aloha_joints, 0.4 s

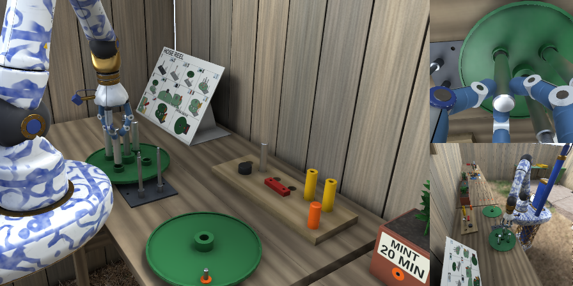R joints -19 14 24 130 -11 35 -3, 321 223 155, 4 1 -100, 58 81 3, 16, tips 0 -14 146, 16 9 146, -13 8 147. Torso joints 582. Base. Camera -22 -800 613, 50 75 -42, 84 -55 2
[-0.330, 0.244, 0.422, 2.272, -0.199, 0.617, -0.050, 0.11, 0.000, -0.014, 0.146, 0.016, 0.009, 0.146, -0.013, 0.008, 0.147, 0.582, 0.000, 0.000, 0.000]

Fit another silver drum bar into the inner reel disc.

[-0.353, 0.300, 0.395, 2.292, -0.246, 0.547, -0.009, 0.01, 0.000, 0.001, 0.138, -0.003, -0.002, 0.135, 0.005, -0.003, 0.135, 0.582, 0.000, 0.000, 0.000]
